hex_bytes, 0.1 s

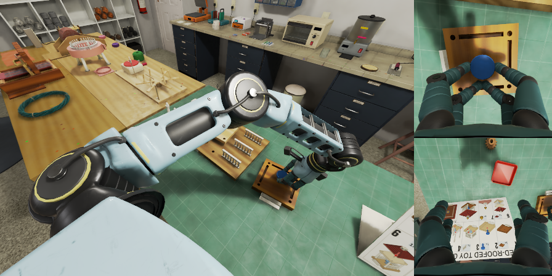R 492 272 -94, 0 100 0, -73 0 68, 112, tips 19 -66 131, 19 66 131, -19 66 131, -19 -66 131. L 290 526 282, -20 96 17, 62 -1 79, 34, tips 18 24 130, 19 -26 131, -19 -7 130, -19 4 130. Base. Camera 591, 0 74 68, 100 0 0

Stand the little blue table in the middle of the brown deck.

800800800800800800000800800800800800800800800800800800800800800800800800800D47800800800800800800800800800800800800800800800
